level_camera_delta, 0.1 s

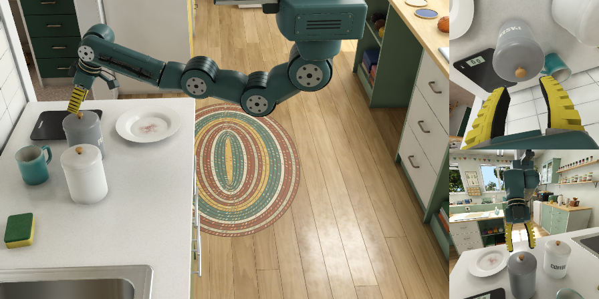R -449 803 1249, -44 90 2, -6 -1 -100, 54. Base. Camera 1002, -1 62 79, 100 1 0

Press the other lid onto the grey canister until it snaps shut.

R523467494500500500516 B500500500
